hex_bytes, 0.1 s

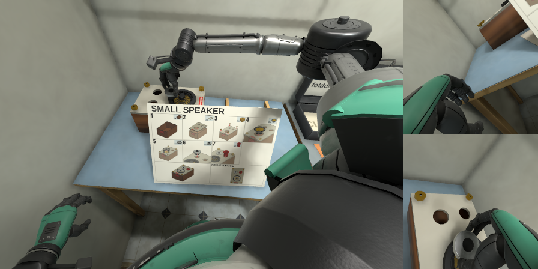R -113 368 522, 1 100 0, -64 0 77, 49, tips 15 13 125, 24 77 126, 6 77 125, -10 43 56, -22 42 50. L -345 533 104, -10 91 40, 20 41 -89, 46, tips 15 -17 124, 21 -77 125, 4 -77 125, -13 -77 121, -27 -79 109. Base. Head -35 48. Camera 571, 2 78 62, 100 -3 0

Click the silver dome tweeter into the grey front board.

7FF7F87FB800800800A538008008008008008008008008008008008008008008008058067FB80080080085C80080080080080080080080080080080080080080080086C811870800800
